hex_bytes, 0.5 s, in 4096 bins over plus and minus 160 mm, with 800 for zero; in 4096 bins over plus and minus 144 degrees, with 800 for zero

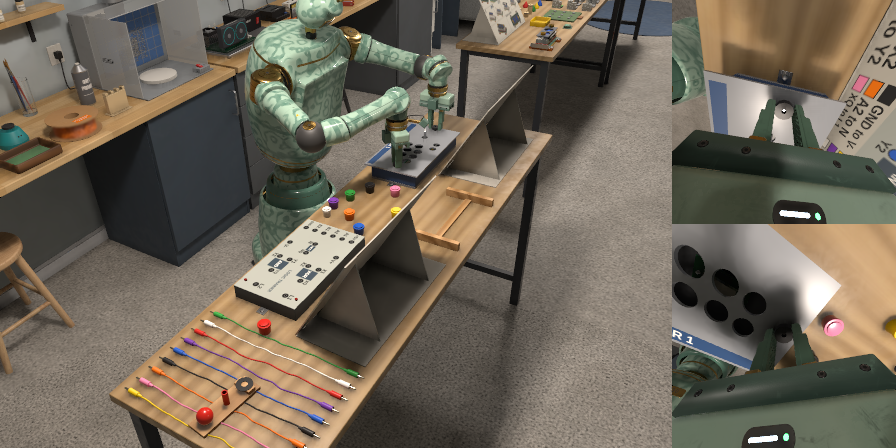R 148 960 1756, 0 100 0, 23 0 -97, 23. L 307 961 2011, -1 100 0, 85 1 -52, 24. Base. Camera 1035, -3 56 83, 100 5 0

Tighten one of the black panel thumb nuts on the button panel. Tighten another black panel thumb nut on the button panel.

8008047F68008016FFAFE8008008007FE8026FCAFD800800800
